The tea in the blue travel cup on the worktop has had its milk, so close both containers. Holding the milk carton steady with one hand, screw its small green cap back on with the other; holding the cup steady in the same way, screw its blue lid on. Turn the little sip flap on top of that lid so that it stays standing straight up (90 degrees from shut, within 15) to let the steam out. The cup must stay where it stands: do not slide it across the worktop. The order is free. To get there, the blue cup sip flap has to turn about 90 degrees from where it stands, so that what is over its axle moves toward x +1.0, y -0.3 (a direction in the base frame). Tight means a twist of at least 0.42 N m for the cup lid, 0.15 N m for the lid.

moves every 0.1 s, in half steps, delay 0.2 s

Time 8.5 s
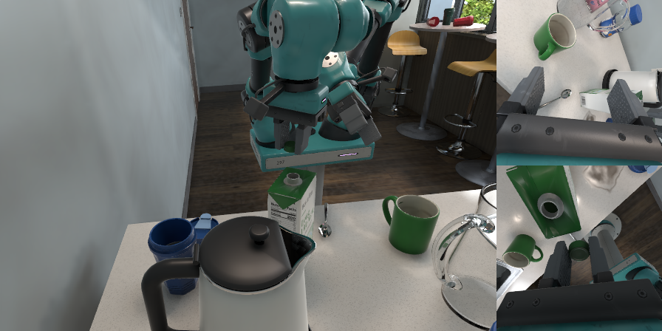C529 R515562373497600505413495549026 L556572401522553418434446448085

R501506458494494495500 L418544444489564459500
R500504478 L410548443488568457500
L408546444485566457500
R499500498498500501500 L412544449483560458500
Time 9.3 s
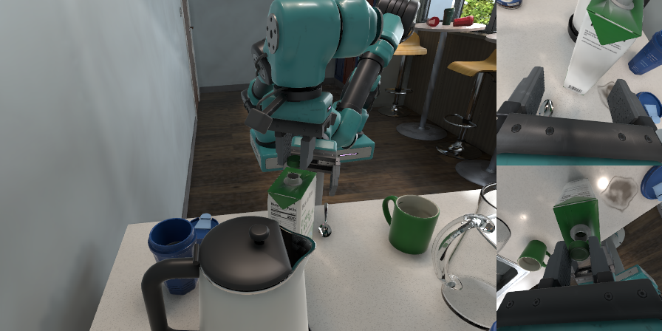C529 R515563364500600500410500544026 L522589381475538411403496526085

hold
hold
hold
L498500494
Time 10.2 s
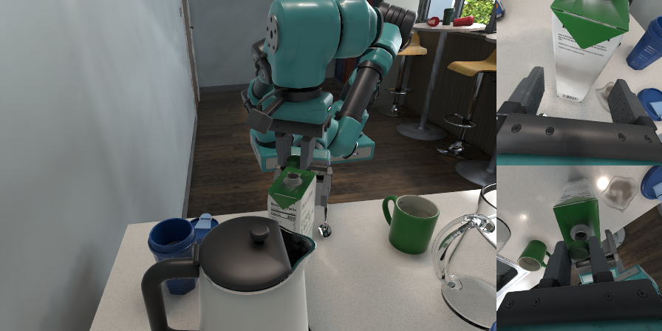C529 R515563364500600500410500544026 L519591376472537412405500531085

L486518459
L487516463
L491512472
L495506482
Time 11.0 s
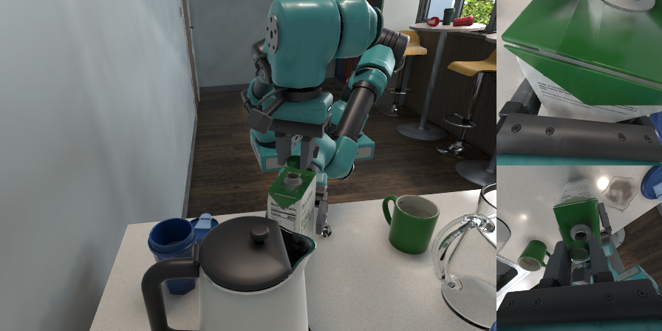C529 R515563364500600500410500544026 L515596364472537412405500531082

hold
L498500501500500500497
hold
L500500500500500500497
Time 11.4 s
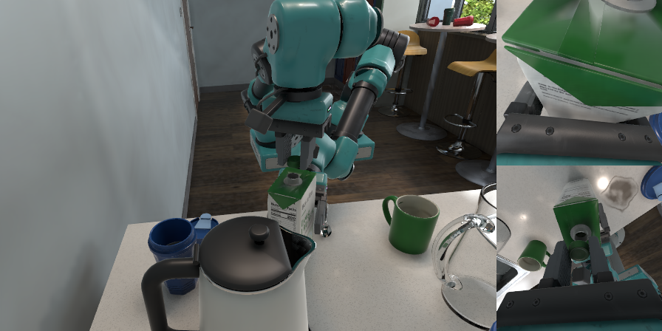C529 R515563364500600500410500544026 L515596364472537412405500531073

hold
L500500500500500500497
hold
L500500500500500500497
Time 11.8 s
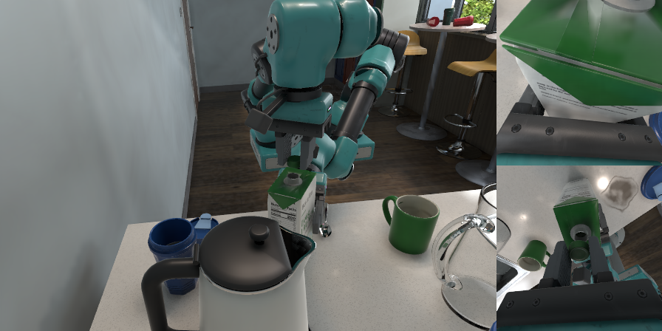C529 R515563364500600500410500544026 L515596364472537412405500531067

hold
L500500500500500500497
hold
L502500499500500500497
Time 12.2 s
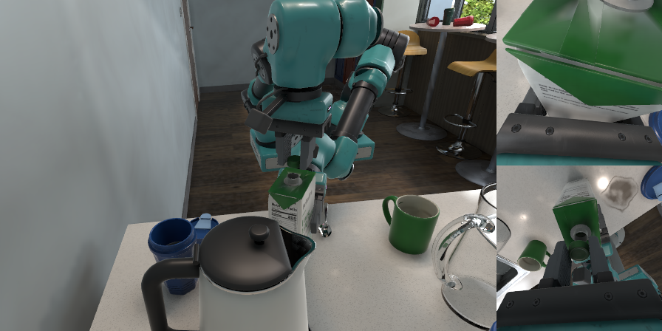C529 R515563364500600500410500544026 L515596364471537412405500531062

hold
L502500499500500500497
hold
L502500499500498500497
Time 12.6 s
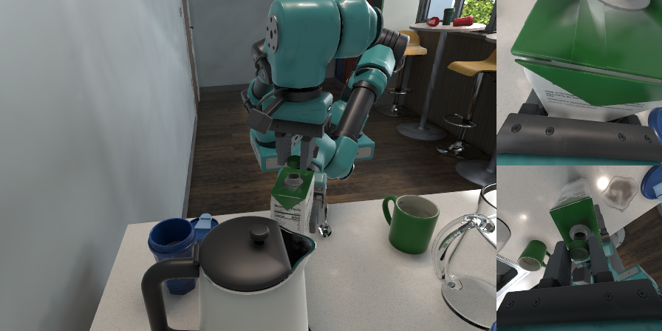C529 R515563364500600500410500544026 L515596364471537412405500531060

hold
L500500500500500500497
hold
L500500500499500498497
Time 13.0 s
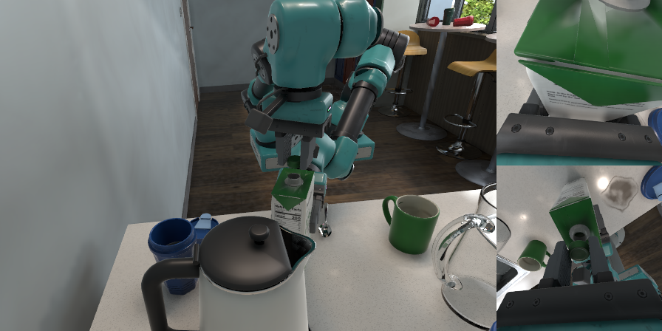C529 R515563364500600500410500544026 L515596364471537412405499531060

hold
hold
R500512500
R497524499
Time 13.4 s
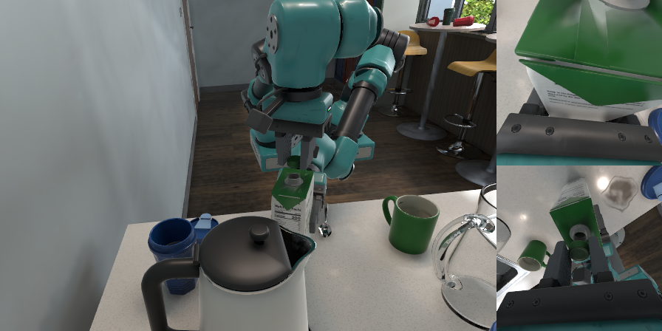C529 R515563364500600500410500544026 L515596364471537412405500531059

R496524498
R497520499
R501514502
R502508503
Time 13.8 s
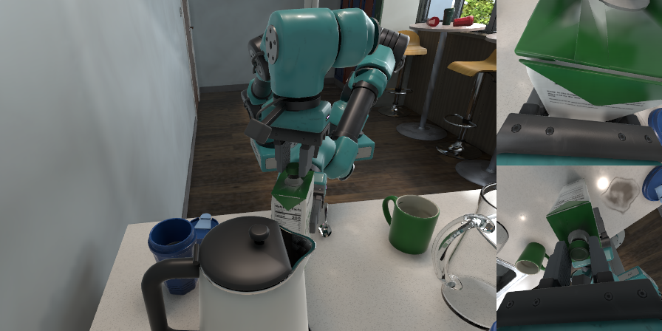C529 R515567364500600500410500544026 L515596364471537412405500531059

R501508502
R500510500
R500508500
hold
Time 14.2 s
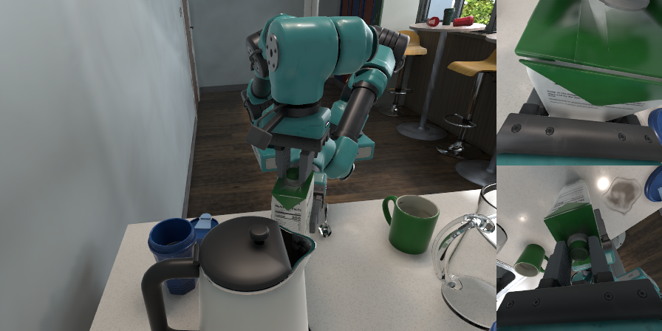C529 R515570364500600500410500544027 L515596364471537412405500531059

L500500500500500500497
hold
hold
hold
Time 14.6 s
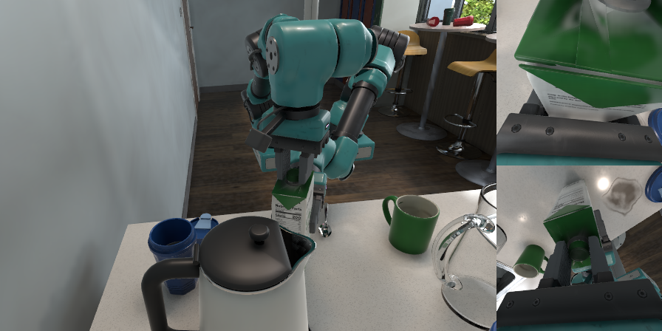C529 R515570364500600500410500544026 L515596364471537412405499531059

hold
R500502500500524500500
R500504500500552500500
R500504500500578500500
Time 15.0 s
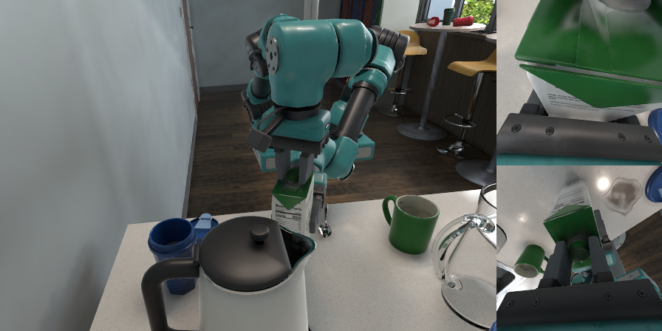C529 R515570364500600500414500550026 L515596364471537412405499531059

R500504500502596499500
R500504500502604499500
R499504498500606500500
R499504498501608502500
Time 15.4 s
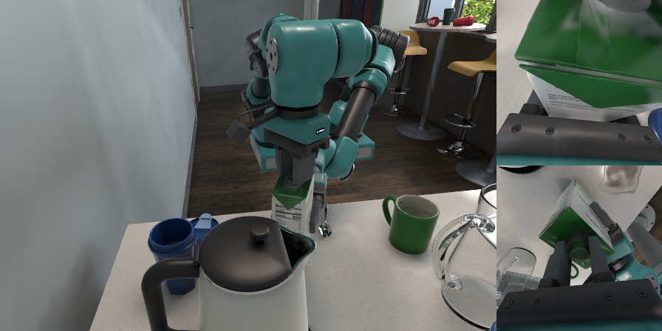C529 R515570364500600500453500588026 L515596364471537412405500531059

R500504500501606502500
R500504500500606500500
R498504501500606500500
R497504499500606500500 L500500500
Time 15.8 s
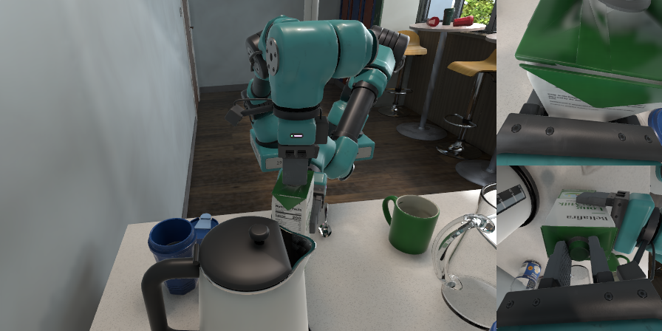C529 R515570364500600500529500596026 L515596364471537412405499531059

R499504498500606500500
R498504501500606500500
R498504501501606502500
R498504501503606501500
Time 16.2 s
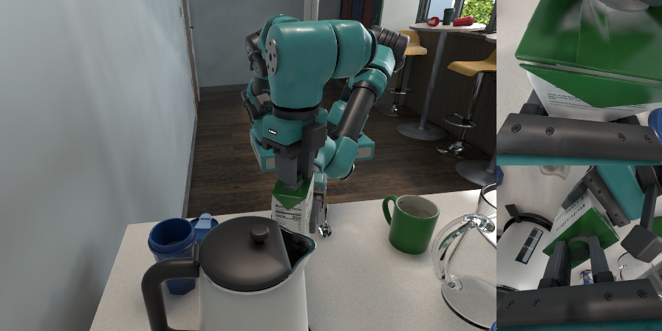C529 R515570364500600499588500547026 L515596364471537412405499531059

R499504498500606500500
R498504501500606500500
R498504501501608502500
R498504501501606502500
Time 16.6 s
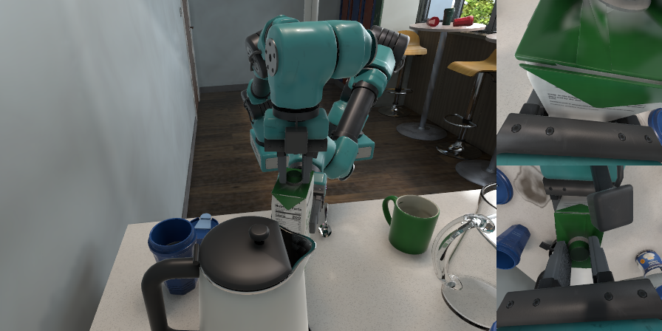C529 R515570364500600499593499463026 L515596364471537412405500531059

R498504501500606500500
R498504501500606500500
R498504501503606501500
R498504501503604501500
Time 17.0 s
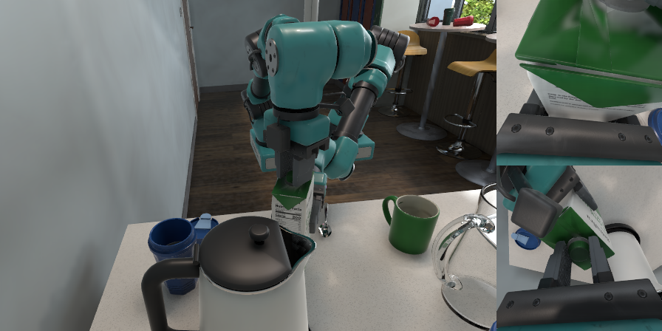C529 R515570364500600499539499408026 L515596364471537412405500531059

R499504503501600502500
R499504503501592502500
R499504503502576499500
R498504501502554499500
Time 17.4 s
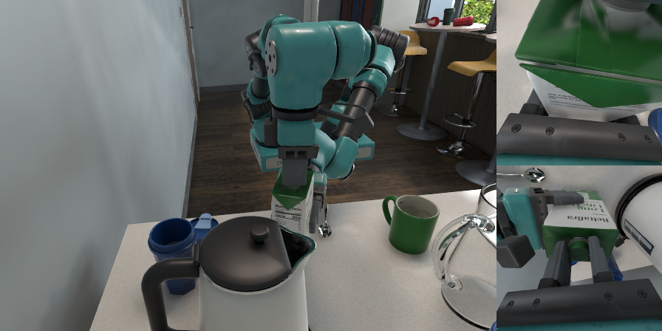C529 R515570364500600499468499405026 L515596364471537412405500531059

R500504500500530500500
hold
hold
hold
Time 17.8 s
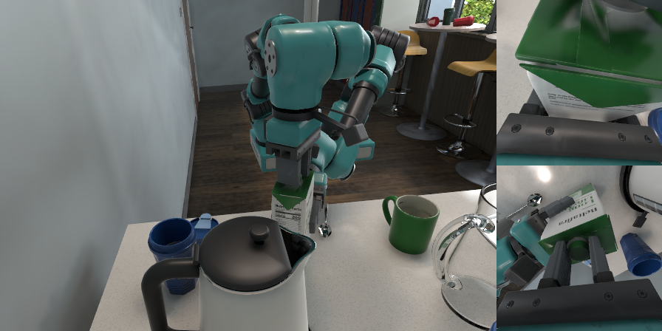C529 R515570364500600499446500416027 L515596364471537412405499531059

R500500500500500500500
hold
hold
hold
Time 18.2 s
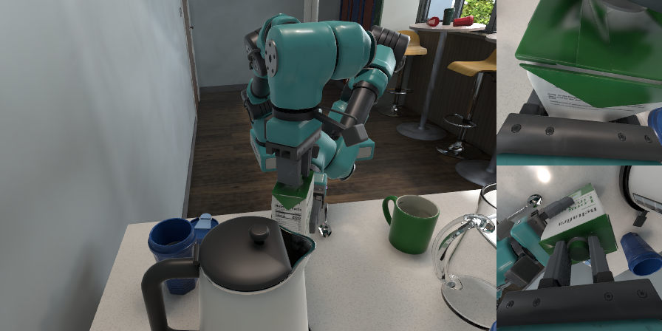C529 R515570364500600499446499416026 L515596364471537412405499531059

R500500500500500500509 L500500500499498498527
hold
L500500500500500500500
hold
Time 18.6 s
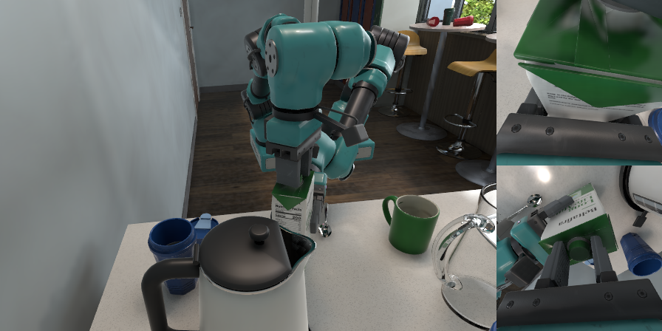C529 R515571364500600499446500416035 L515596364472537411405500530071

hold
hold
R500496500
R500488500500502500500
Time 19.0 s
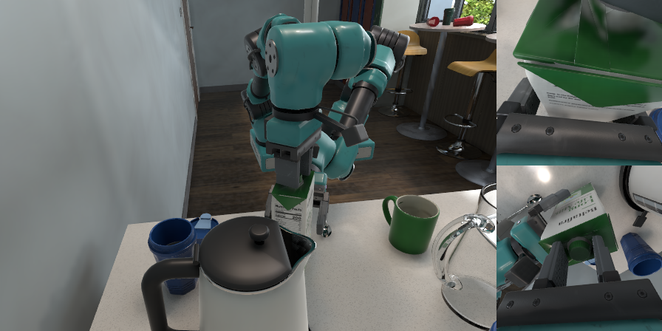C529 R515570364500600499446500416035 L515596364471537412405500531086

R501480502
R500472500503502501500 L501500502
R498470501502500499500 L502498506
R495478503 L506494515
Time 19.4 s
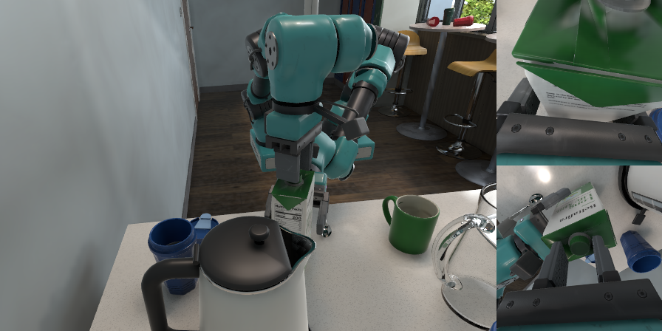C529 R515566364500600500445500416035 L515596364471537412405500531086

R481482508497496495540 L509486528
R462494516493492490540 L514482539
R440502526489492483540 L513480547
R425516536487492477540 L513482544
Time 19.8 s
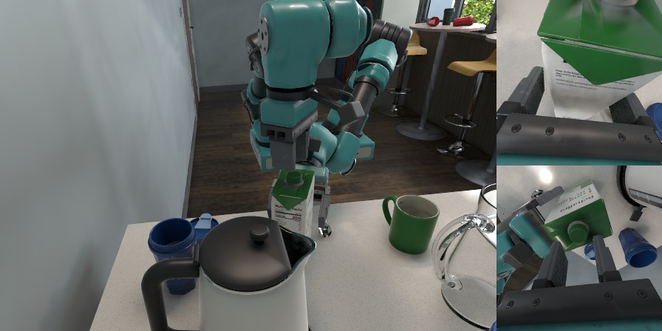C529 R509563367506600497448500414050 L518593371471537411405500531086

R416530540485494474539 L511484538
R416550540484498477500 L509488528
R421570537486502480500 L507492517
R430586533490504482500 L503498505
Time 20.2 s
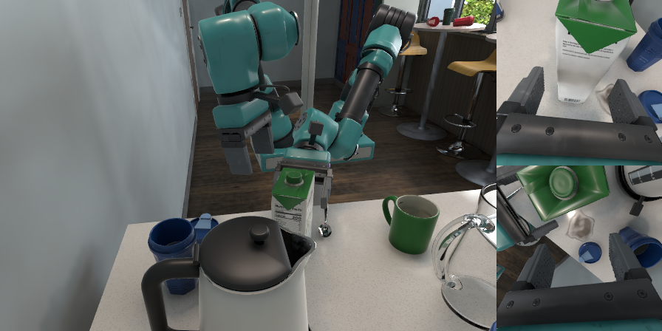C529 R493570374521597487451499413082 L520590378471537411405500531086

R435594530493508486500
R439602527495510489500
R445600526496510491500
R454594522497510492500
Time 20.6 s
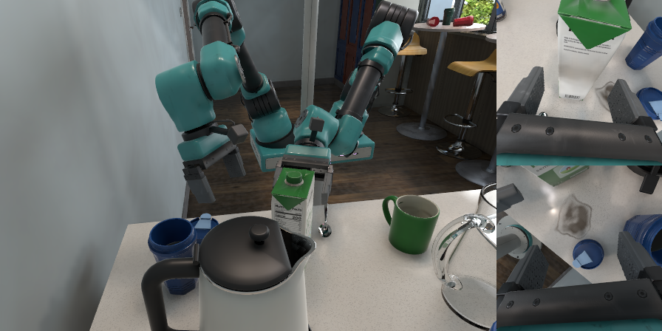C529 R478592381531593479446499416094 L520590379471537412405500531086

R462582519497510495500
R473558514498508497500
R483534507499504498500
R492516503
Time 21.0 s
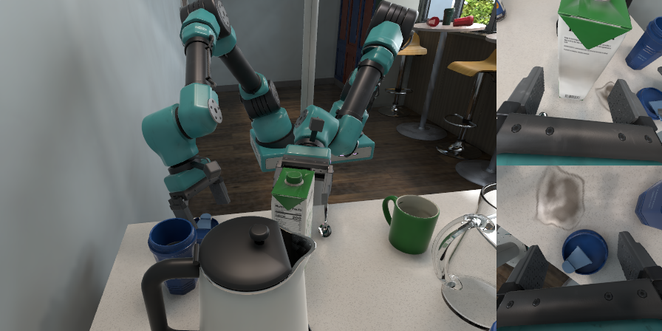C529 R471608385533591475441500419094 L520590379471537412405500531086

R498504501
L501500502
hold
R500502500
R502512499
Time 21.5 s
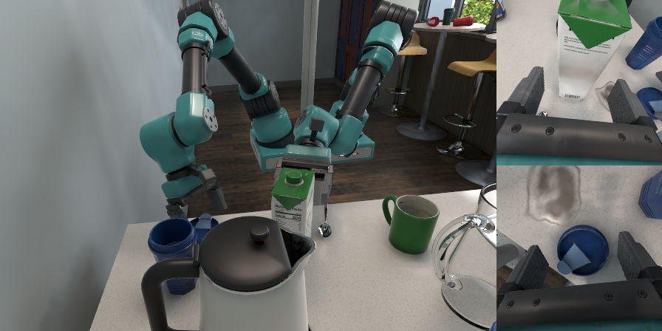C529 R470609385533591475441500419094 L520590379471537412405500531086

R502522499
R501534497
R501538497
R500530500
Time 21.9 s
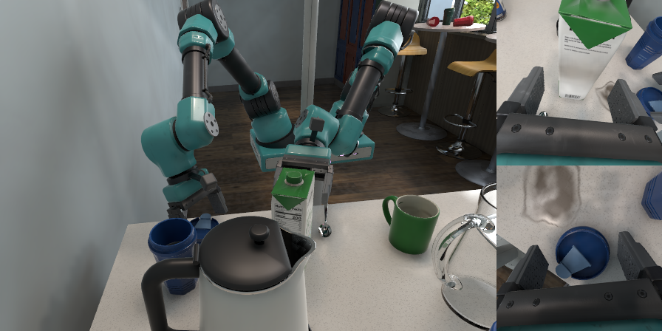C529 R470613385533591475441500419094 L520590379471537412405500531086

R498518501500500500497
hold
R500504500
R500500500500500500497
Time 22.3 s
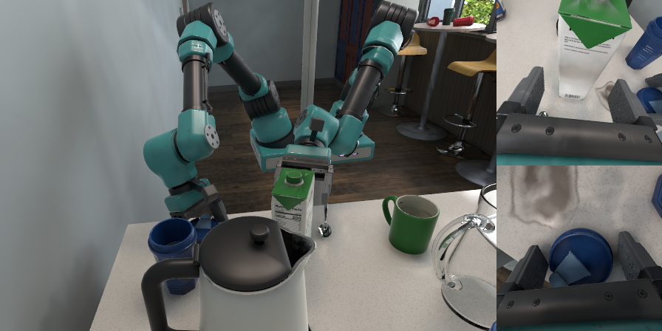C529 R470618385534591475441500419091 L520590379471537412405500531086

hold
R501500502500500500497
hold
R502500499500500500497
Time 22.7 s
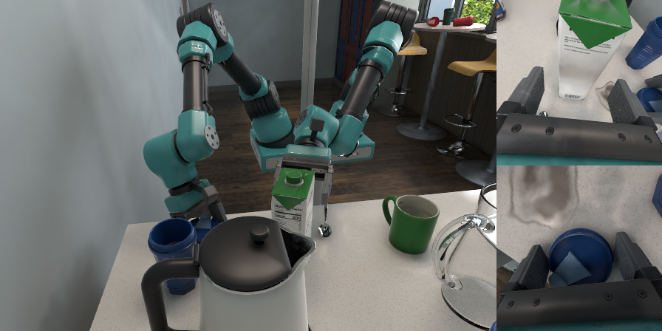C529 R470618385533591475441500419085 L520590379471537412405500531086

hold
R500500500500500500497
R498498501
R500490500500500500497
R500480500498494501500
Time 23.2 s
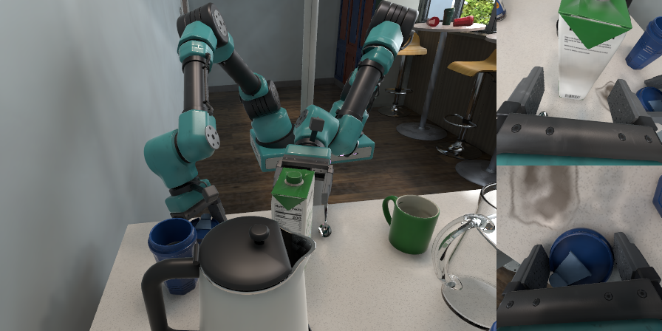C529 R470618385533591475441500419084 L520590379471537412405500531086

R500468500493482507500
R500460500486466512500
R500458500480448516500
R498462501476434521500
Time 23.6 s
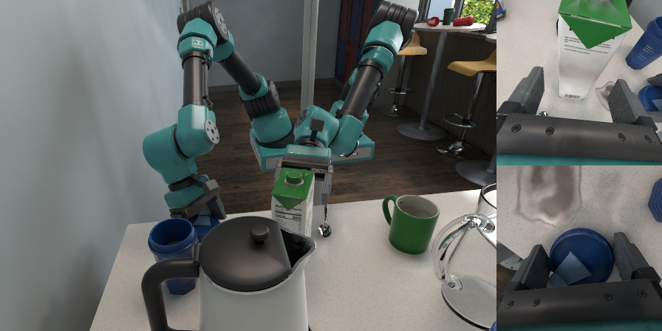C529 R470612385532591475453493412084 L520590379471537412405500531086

R500464500474428525500
R500464500474424525500
R499466498475422527500
R497466499473424528500
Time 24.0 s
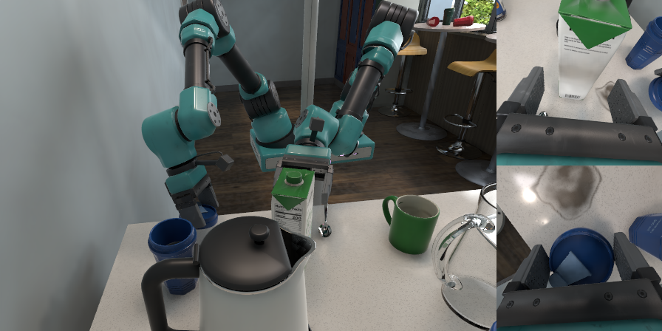C529 R470605385530592474498473404084 L520590379471537412405500531086

R499466498473424528500
R498468497475424527500
R498470494478422527500
R498470494479424529500
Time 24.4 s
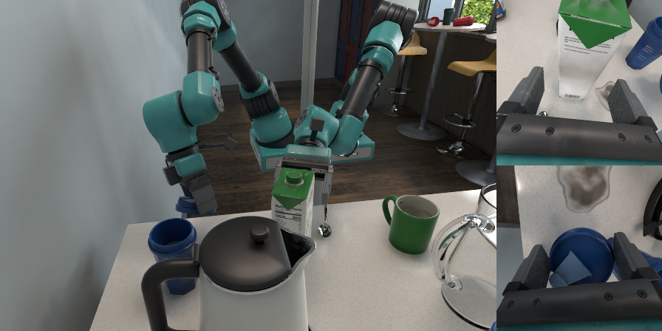C529 R470597385526592472556462426084 L520590379471537412405500531086

R497470492477422530500
R497472492477422530500
R498474489480422531500
R497476488480422531500
